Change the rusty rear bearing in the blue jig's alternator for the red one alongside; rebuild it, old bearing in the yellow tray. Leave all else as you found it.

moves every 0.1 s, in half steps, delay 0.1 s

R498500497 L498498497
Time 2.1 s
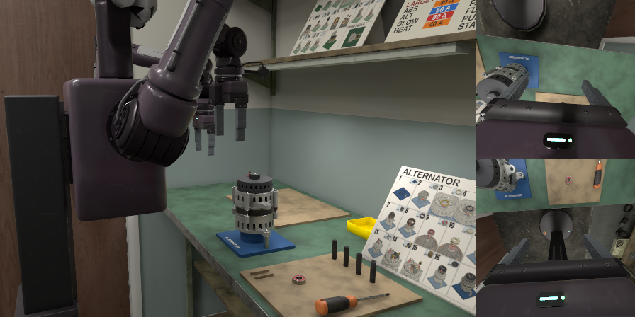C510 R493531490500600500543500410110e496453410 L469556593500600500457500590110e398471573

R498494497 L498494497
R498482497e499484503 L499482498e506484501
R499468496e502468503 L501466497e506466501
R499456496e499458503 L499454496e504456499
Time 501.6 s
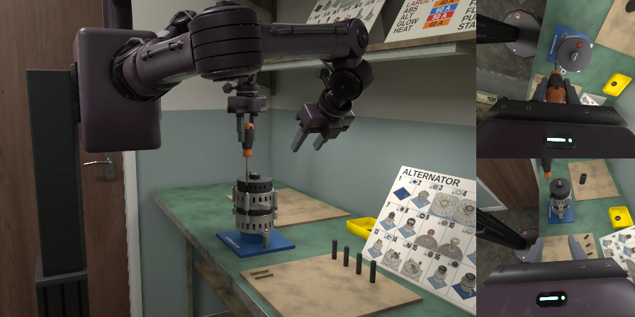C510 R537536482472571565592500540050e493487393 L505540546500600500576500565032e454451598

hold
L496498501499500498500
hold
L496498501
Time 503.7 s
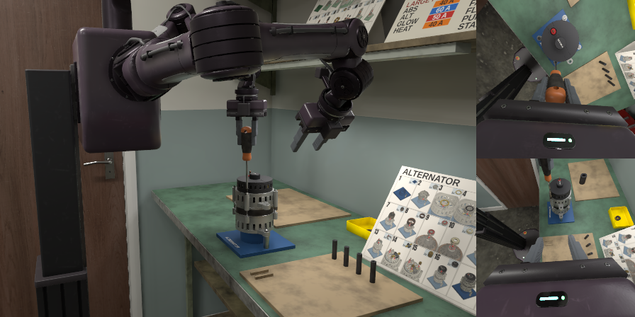C510 R537536482472571565592500540050e493487393 L505543545501600500596499473032e452447595

L497506502502552499500e500488486
L497506502502552499500
L497506502500552500500
L497506502500552500500
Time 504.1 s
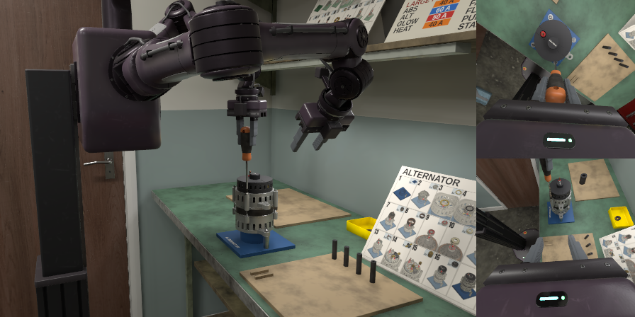C510 R537536482472571565592500540050e493486393 L505543545500600500581499441032e451444593

L497506502500552500500
L497506502500552500500
L497506502502552499500e499488484
L497506502502552499500
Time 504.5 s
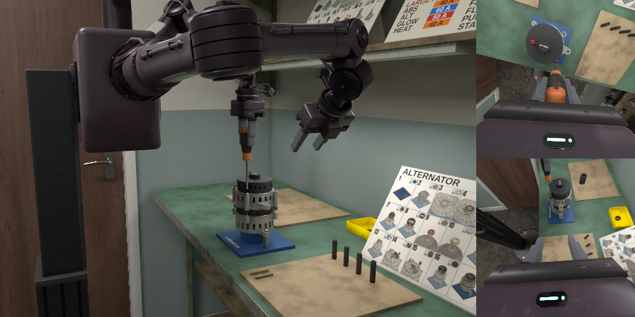C510 R537536482472571565592500540050e493486393 L505543546500600500552500415032e451443591

L497506502500552500500
L497506502500554500500
L497506502499554498500
L495506503499552498500e497490485
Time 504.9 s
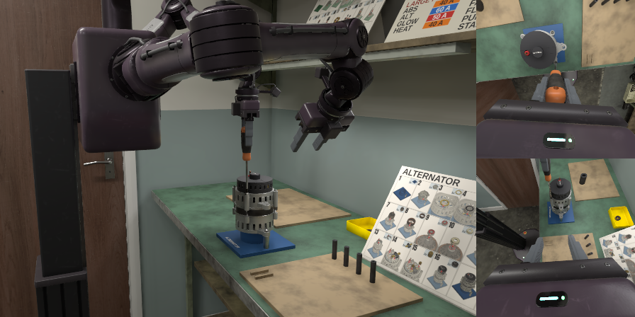C510 R537536482472571565592500540050e493486393 L505543546500600500515500401032e449440588

L497506502499552498500
L497506502500552500500
L497506499502552499500
L497506502500552500500
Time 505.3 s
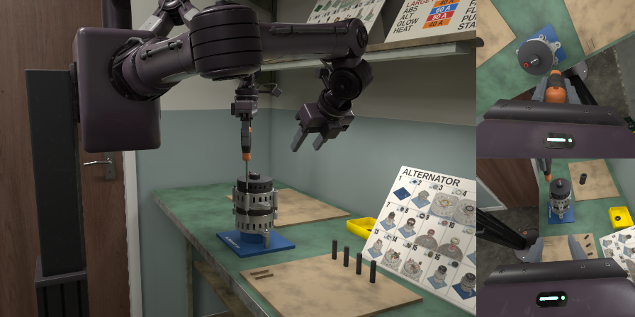C510 R537536482472571565592500540050e493486393 L505543546500600500476500403032e448437586

L497506502500552500500
L497506502499552498500
L497506502499554498500
L497506502500554500500
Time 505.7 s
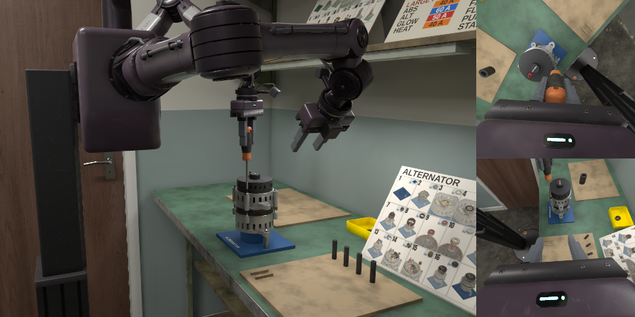C510 R537536482472571565592500540050e493486393 L505543546500600500445500416032e447435583

L497506499500554500500e504500492
L496506501500552500500
L496506501500554500500
L496506501500554500500e507504500
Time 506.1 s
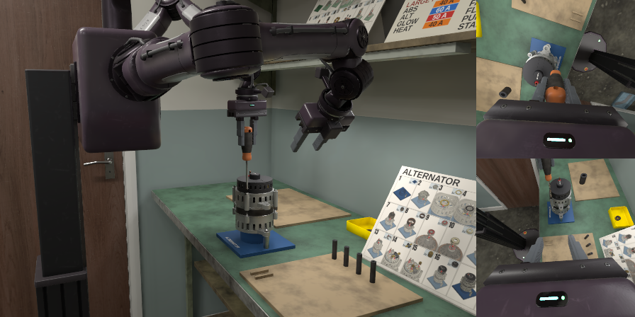C510 R537536482472571565592500540050e493486393 L505543546500600500415500447032e446434581

L497498502500478500500e505506504
hold
hold
hold
